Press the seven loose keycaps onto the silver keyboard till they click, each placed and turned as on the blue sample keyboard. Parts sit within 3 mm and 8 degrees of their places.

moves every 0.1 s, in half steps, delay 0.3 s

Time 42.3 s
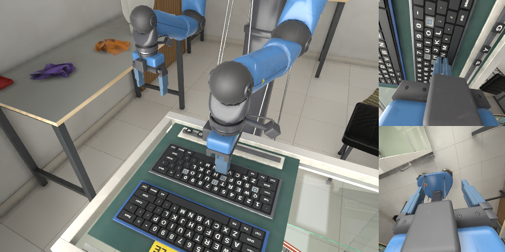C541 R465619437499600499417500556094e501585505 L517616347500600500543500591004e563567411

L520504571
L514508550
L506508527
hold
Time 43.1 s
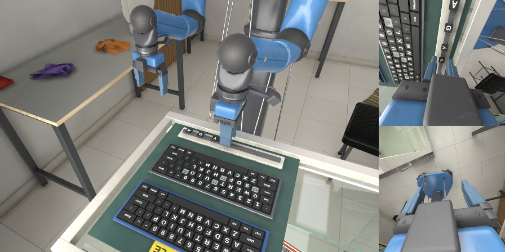C541 R465619437499600499417500556094e501585505 L522613368500600500542500591026e571577427

L501504501
L501514499
L501518499
L500512500
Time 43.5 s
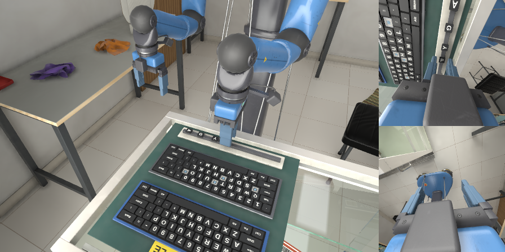C541 R465619437499600499417500556094e501585505 L522613368500600500543500591026e571577426

L500504500499500501486
hold
hold
hold
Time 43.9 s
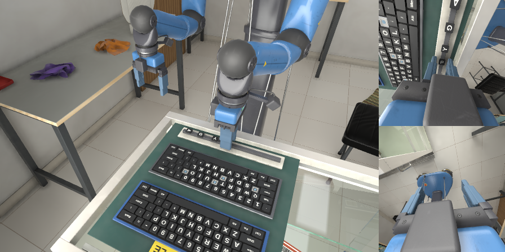C541 R465619437499600499417500556094e501585505 L522616368500600500543500591026e572578427

hold
hold
L500494500
L500486500
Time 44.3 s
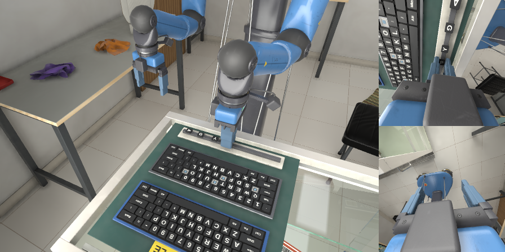C541 R465619437499600499417500556094e501585505 L522616368500600500543500591015e572578427

L491482495500486500500
L476482484500462500500
L462486471501438499500
L447494461500414500500
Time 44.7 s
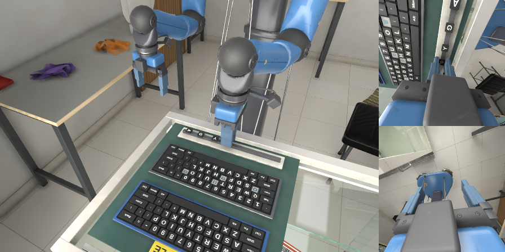C541 R465619437499600499417500556094e501585505 L522615367500600500541501591015e572578427

L438498453500400500500
L436498451500396500500
L436500454499396501500
L441502458499400501500
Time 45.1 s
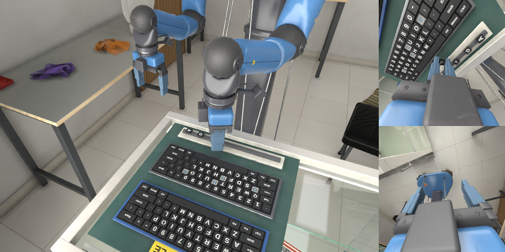C541 R465619437499600499417500556094e501585505 L513612360500600500489500599015e565573420

L450506463499416501500
L462514471499436501500
L476516482499460501500
L491508492499482501500
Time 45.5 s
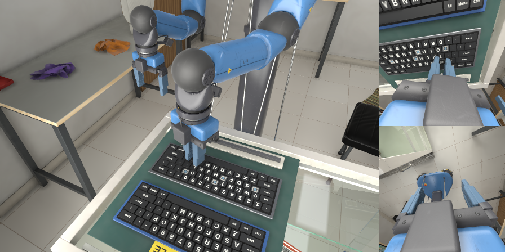C541 R465619437499600499417500556094e501585505 L499613350501600500423500564015e554561410

hold
L501498501
hold
hold
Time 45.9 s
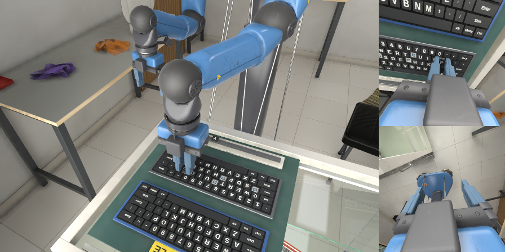C541 R465619437499600499417500556094e501585505 L495615346500600500409500542015e549554405

hold
hold
hold
L500504503
L500510503
